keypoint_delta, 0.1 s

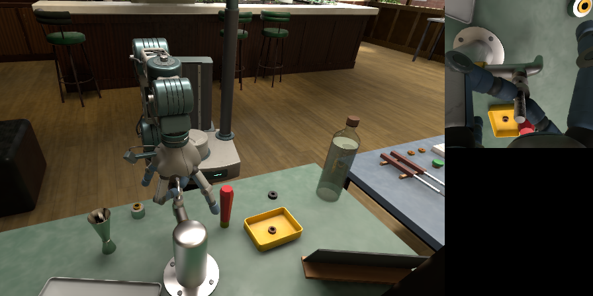R -89 465 490, 0 100 0, 43 0 90, 14, tips 0 -16 127, 102 0 153, 0 17 127, -102 0 153. Base. Camera 1556, 2 55 84, 100 -4 0

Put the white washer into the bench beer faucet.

R500505501505501512493501487t500502498i500500500m500498498r500500500 B500500500
